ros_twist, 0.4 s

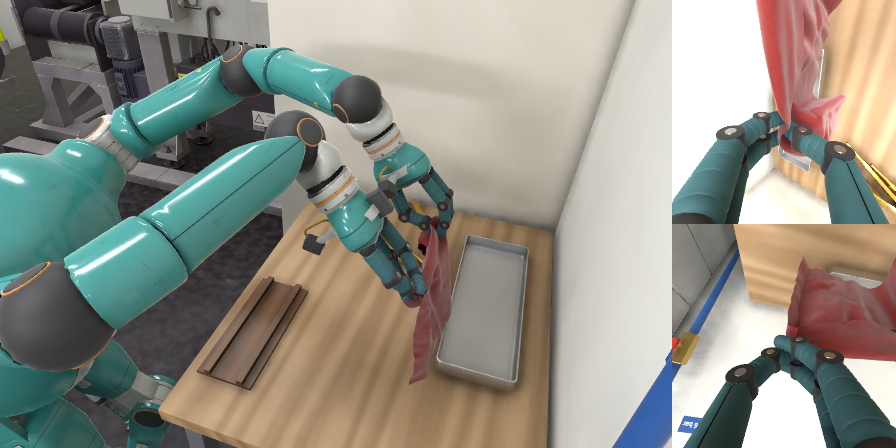R 668 -154 1134, 64 -20 -74, 11 98 -17, 0, tips 0 7 140, 12 -2 146, -12 -5 144. L 719 23 1103, 58 -18 -79, -75 24 -61, 0, tips 0 5 145, 12 -4 147, -12 -4 146. Base. Camera 606 -624 1583, -6 80 -60, 100 8 1

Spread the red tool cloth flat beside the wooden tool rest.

right_twist: {linear: {x: 0.000, y: 0.000, z: 0.000}, angular: {x: 0.00, y: 0.00, z: 0.00}}
right_gripper: {position: 0.000}
right_thumb: {thumb_x: 0.000, thumb_y: 0.000, thumb_z: 0.000}
right_index: {index_x: 0.000, index_y: 0.000, index_z: 0.000}
right_middle: {middle_x: 0.000, middle_y: 0.000, middle_z: 0.000}
left_twist: {linear: {x: 0.000, y: 0.000, z: 0.000}, angular: {x: 0.00, y: 0.00, z: 0.00}}
left_gripper: {position: 0.000}
left_thumb: {thumb_x: 0.000, thumb_y: 0.000, thumb_z: 0.000}
left_index: {index_x: 0.000, index_y: 0.000, index_z: 0.000}
left_middle: {middle_x: 0.000, middle_y: 0.000, middle_z: 0.000}
cmd_vel: {linear: {x: 0.000, y: 0.000}, angular: {z: 0.000}}
